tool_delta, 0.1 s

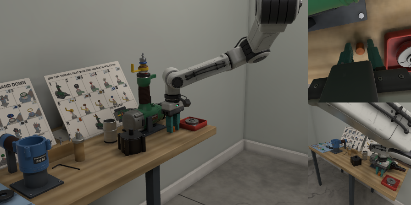R 66 540 1453, 0 100 0, 66 0 75, 32. Camera 555, -1 28 96, 100 3 0

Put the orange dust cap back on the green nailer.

R500500500500500500468
